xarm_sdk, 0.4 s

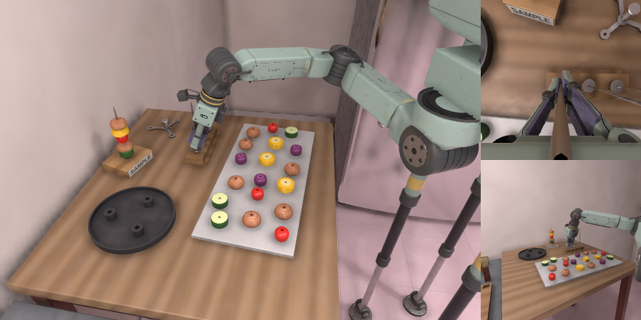R 722 -300 61, 35 -13 -93, -35 -94 0, 3. Base. Camera 730 498 613, -13 -77 -62, -98 18 -2
arm.set_servo_cartesian([721.6, -300.3, 60.6, 179.9, -22.1, -20.4])
arm.set_gripper_position(25)
base.move(0.0, 0.0, 0.0)

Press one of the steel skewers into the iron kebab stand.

arm.set_servo_cartesian([737.6, -273.8, 99.7, 179.9, -22.1, -20.4])
arm.set_gripper_position(0)
base.move(-0.2, 0.2, 0.0)
